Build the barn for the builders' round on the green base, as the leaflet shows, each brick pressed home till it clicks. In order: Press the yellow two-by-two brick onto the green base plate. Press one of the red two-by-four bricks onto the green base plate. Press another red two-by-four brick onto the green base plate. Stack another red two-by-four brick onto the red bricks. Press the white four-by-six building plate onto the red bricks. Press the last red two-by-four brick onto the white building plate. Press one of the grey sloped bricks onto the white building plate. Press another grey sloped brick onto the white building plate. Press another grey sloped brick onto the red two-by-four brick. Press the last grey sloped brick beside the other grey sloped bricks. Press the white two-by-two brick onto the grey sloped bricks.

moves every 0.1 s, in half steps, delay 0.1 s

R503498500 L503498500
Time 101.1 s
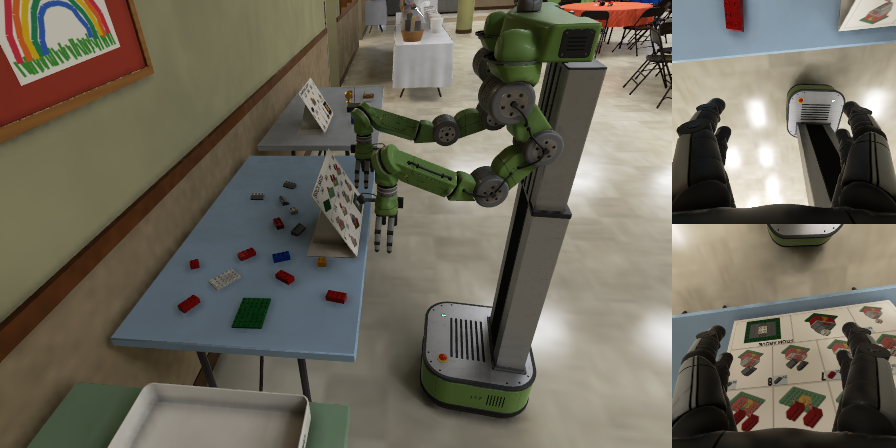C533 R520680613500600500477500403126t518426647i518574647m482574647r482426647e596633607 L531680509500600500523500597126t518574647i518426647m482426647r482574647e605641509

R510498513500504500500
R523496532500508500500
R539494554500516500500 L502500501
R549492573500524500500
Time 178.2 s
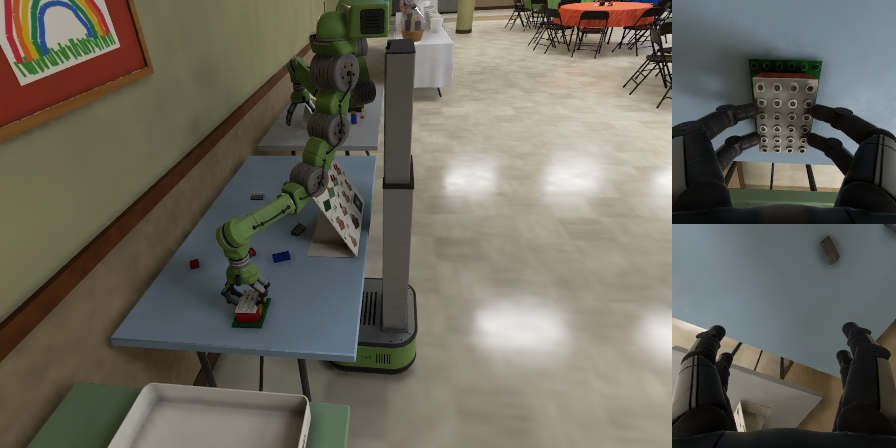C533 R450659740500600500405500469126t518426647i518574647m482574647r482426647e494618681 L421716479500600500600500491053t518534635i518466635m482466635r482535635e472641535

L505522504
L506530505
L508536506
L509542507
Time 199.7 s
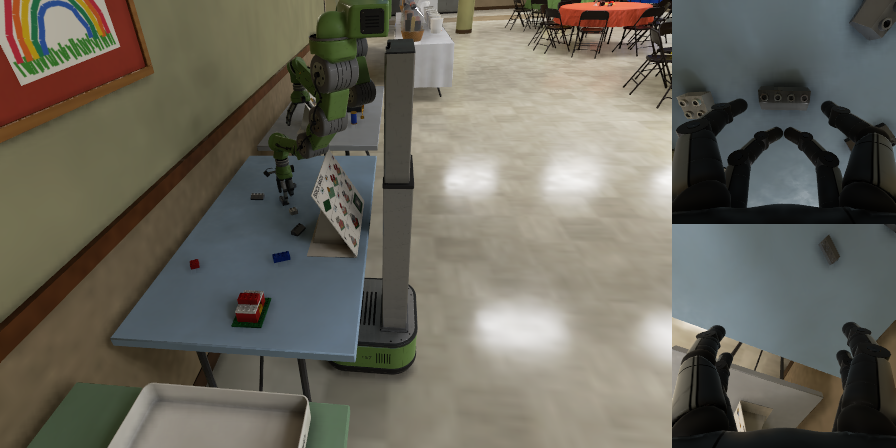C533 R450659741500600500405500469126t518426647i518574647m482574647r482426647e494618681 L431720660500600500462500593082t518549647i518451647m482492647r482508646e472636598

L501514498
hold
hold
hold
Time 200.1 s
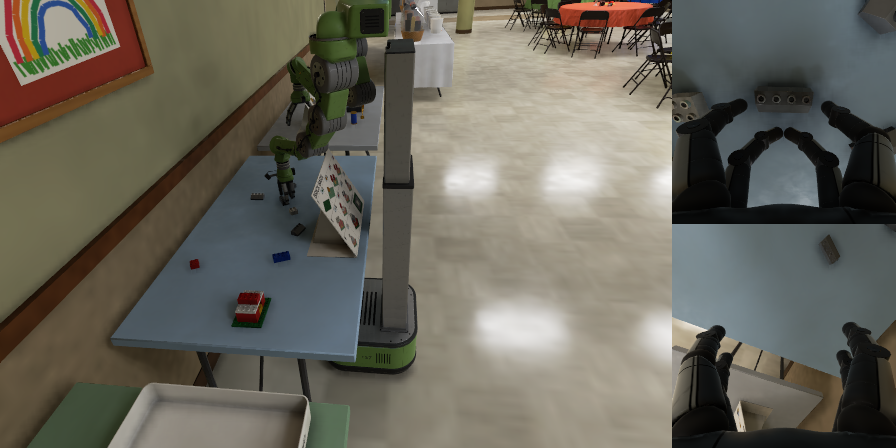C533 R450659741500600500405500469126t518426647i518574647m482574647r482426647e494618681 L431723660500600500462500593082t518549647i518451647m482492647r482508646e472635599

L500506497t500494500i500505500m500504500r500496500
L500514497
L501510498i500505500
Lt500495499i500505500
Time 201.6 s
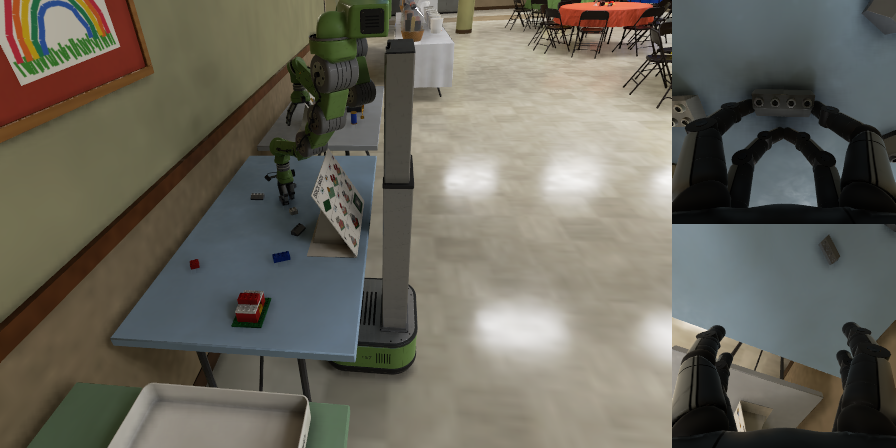C533 R450659741500600500405500469126t518426647i518574647m482574647r482426647e494618681 L431725660500600500462500593057t518535646i518462646m482495647r482505646e471635600

L482464471500494500500
L467466455500488500500
L455476441500482500500
L451482433500478500500
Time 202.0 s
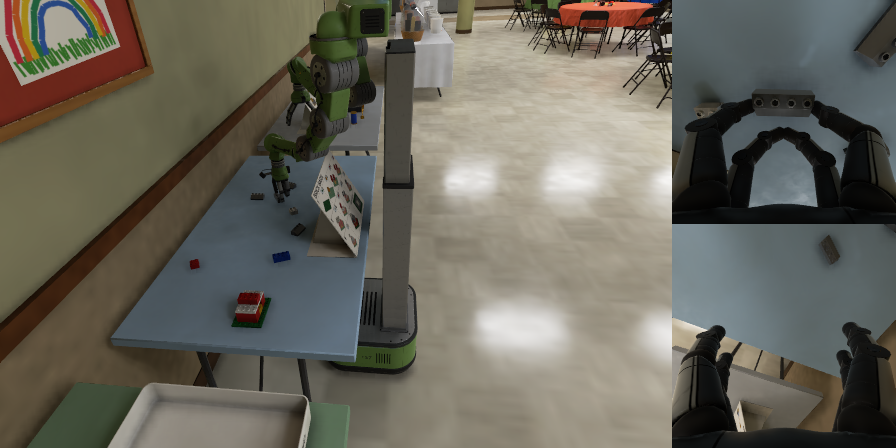C533 R450659741500600500405500469126t518426647i518574647m482574647r482426647e494618681 L426717653500600501457499590057t518535646i518462646m482495647r482505646e472637594

L454486435497478500500
L460486445497482500500
L468482459500488500500
L478480470500492500500
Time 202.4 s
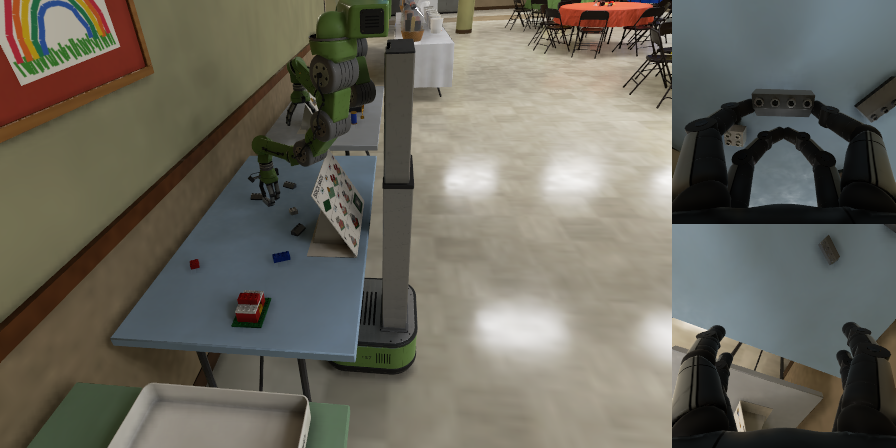C533 R450659740500600500405500469126t518426647i518574647m482574647r482426647e494618681 L416714641500600500444500583057t518535646i518462646m482495647r482505646e471638588

L488486483499496502500
hold
hold
hold
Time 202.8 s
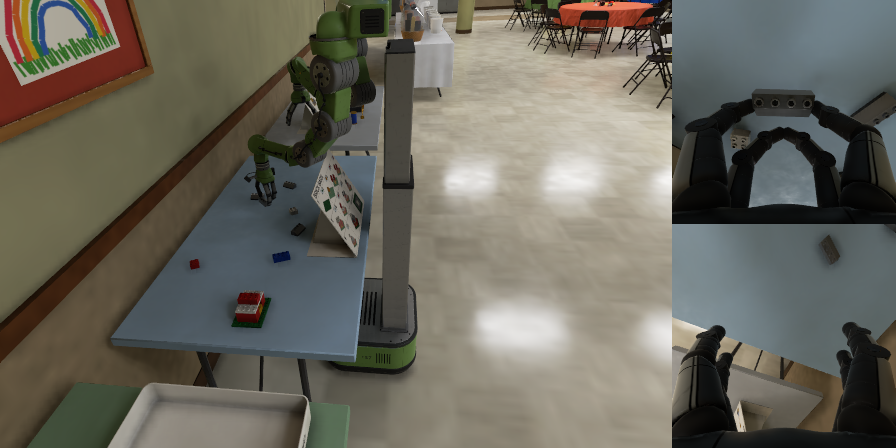C533 R450659741500600500405500469126t518426647i518574647m482574647r482426647e494618681 L413712638500600500442500581057t518535646i518462646m482495647r482505646e470638586

B499502500
B496510500
B493521500
B489532500
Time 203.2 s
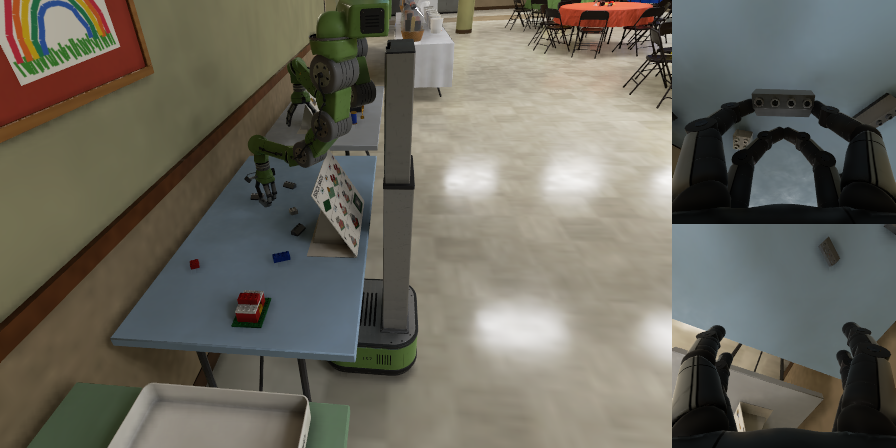C533 R450660739500600499405500469126t518426647i518574647m482574647r482426647e495618679 L414712636500600499442500581057t518535646i518462646m482495647r482505646e471638584

B485542500
B482550500
B481555501
B480559501
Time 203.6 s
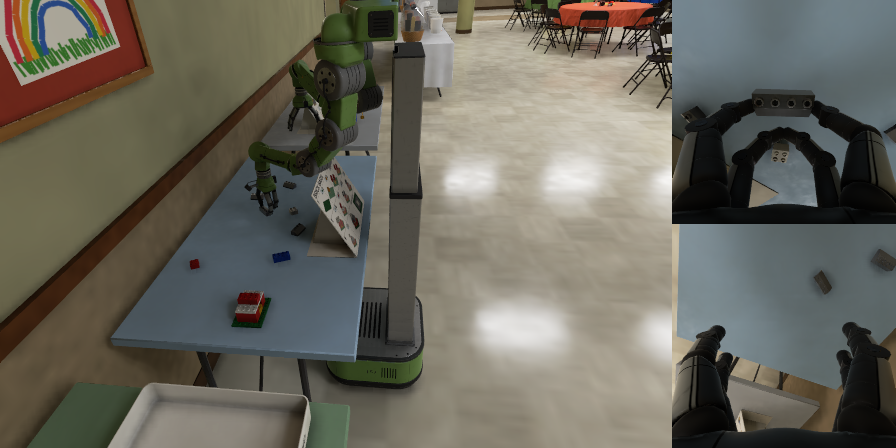C533 R455659717500600500405500469126t518426647i518574647m482574647r482426647e499618660 L418712614500600500442500581057t518535646i518462646m482495647r482505646e475639566

B479560500
B479559500
B480557500
B481553500
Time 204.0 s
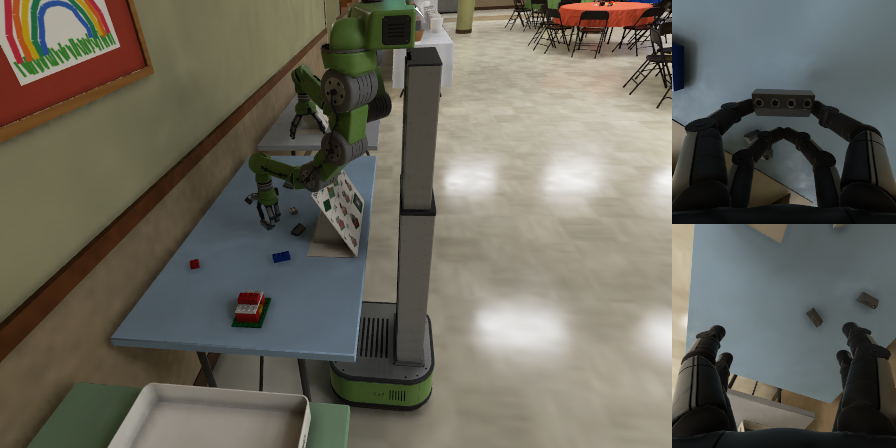C533 R460659690500600500405500468126t518426647i518574647m482574647r482426647e504618634 L424712587500600500441500581057t518535646i518462646m482495647r482505646e480638539

B484546501
R502500501 B487538501
B490527500
B494517500
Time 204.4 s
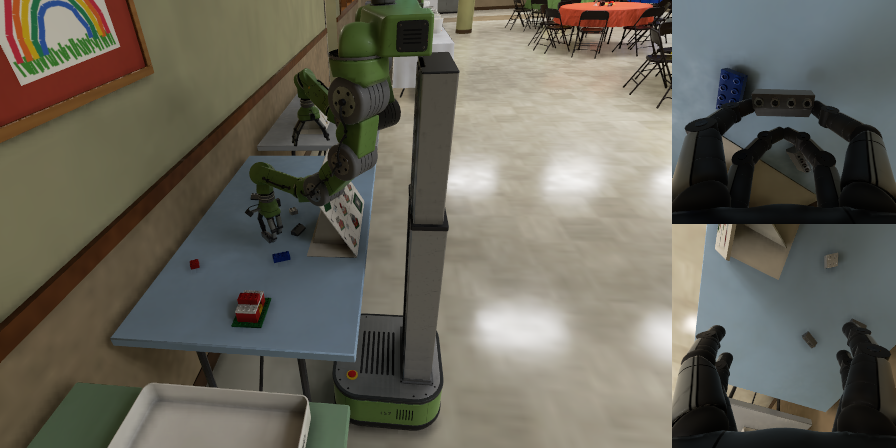C533 R465658669500600500405500468126t518426647i518574647m482574647r482426647e508618612 L428712566500600501441499581057t518535646i518462646m482495647r482505646e485638517

hold
hold
hold
hold
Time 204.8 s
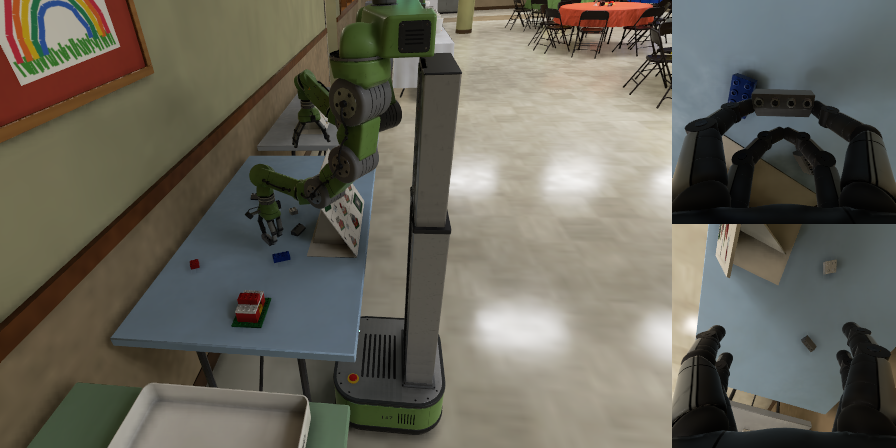C533 R465659667500600500405500468126t518426647i518574647m482574647r482426647e509618608 L428712564500600500441500581057t518535646i518462646m482495647r482505646e486638513

hold
hold
hold
hold
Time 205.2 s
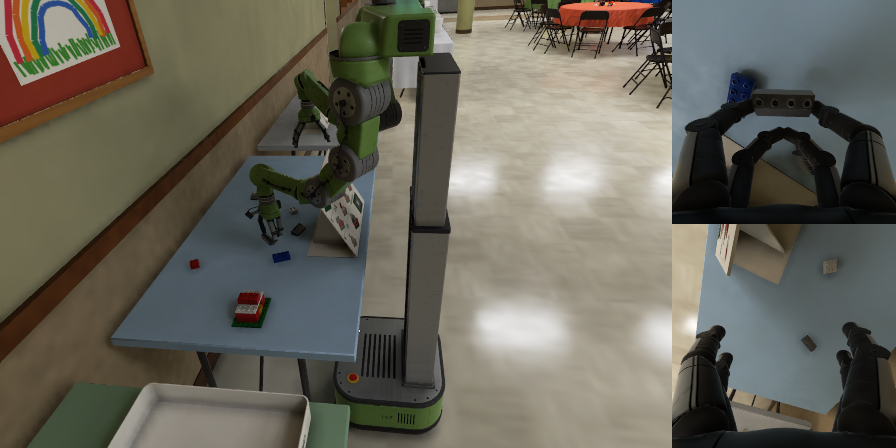C533 R465659667500600500405500468126t518426647i518574647m482574647r482426647e509618608 L429712564500600500441500581057t518535646i518462646m482495647r482505646e486638513

hold
hold
L500496477500494500500
L499492450500488500500
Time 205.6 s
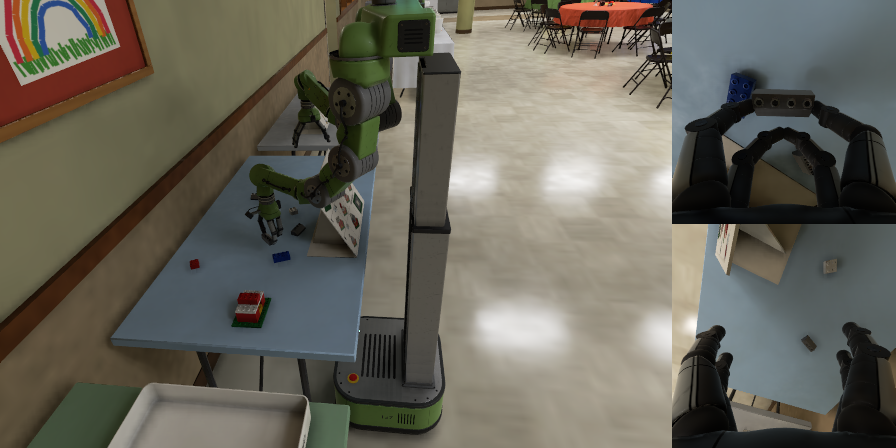C533 R465659668500600500405500468126t518426647i518574647m482574647r482426647e509618608 L428712564500600500441500581057t518535646i518462646m482495647r482505646e486638513

L496490428500482500500
L493488413500476500500
L492486401500468500500
L491486393500460500500
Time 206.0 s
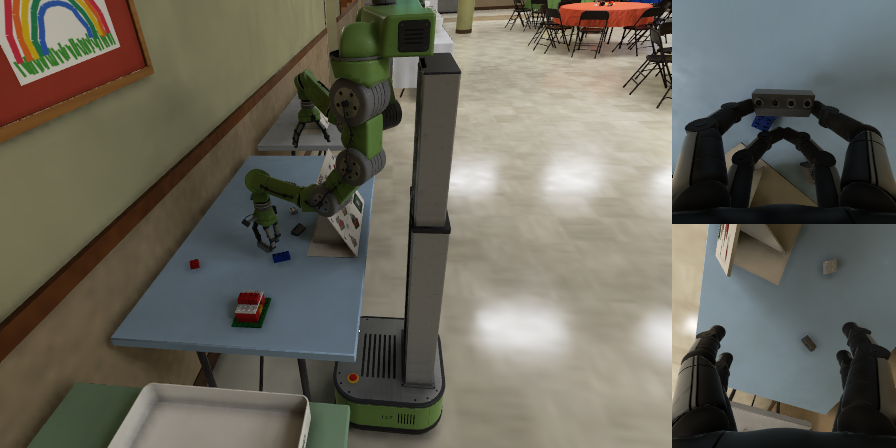C533 R465659667500600500405500468126t518426647i518574647m482574647r482426647e509618608 L427710547500600500429499570057t518535646i518462646m482495647r482505646e490641505

L491488390498458499500
L491486390498456499500
L489486389497456500500
L491486390497458500500
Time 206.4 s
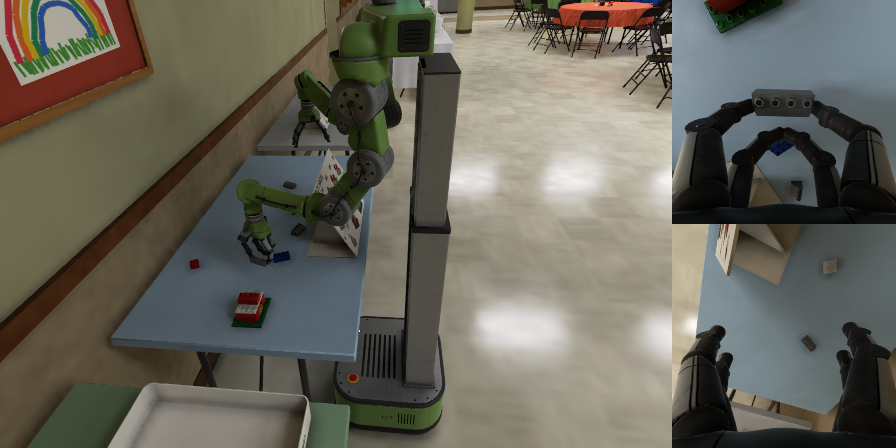C533 R465659667500600500405500468126t518426647i518574647m482574647r482426647e509618608 L425707524500600501410499544057t518535646i518462646m482495647r482505646e496643495

L492488398498462499500
L492490407498468499500
L494494421497476500500
L496498435497482500500
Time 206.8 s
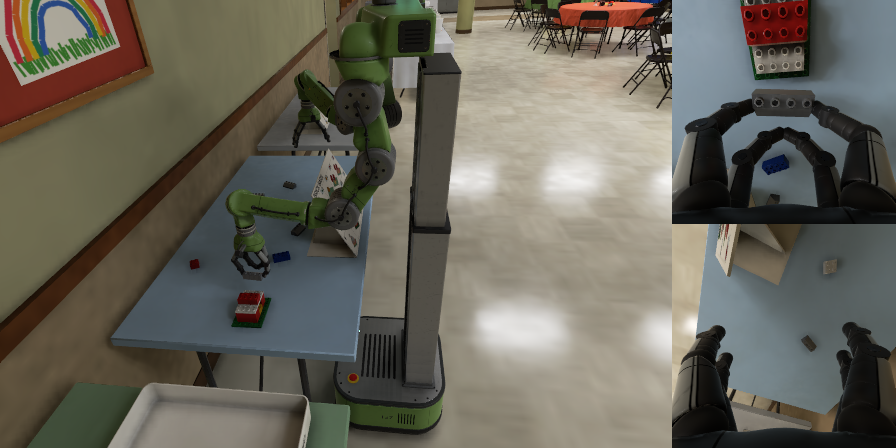C533 R465659667500600500405500468126t518426647i518574647m482574647r482426647e509618608 L423705502500600501402500518057t518535646i518462646m482495647r482505646e499643491

L495502452498486499500
L497506469500490500500
L500506484
hold
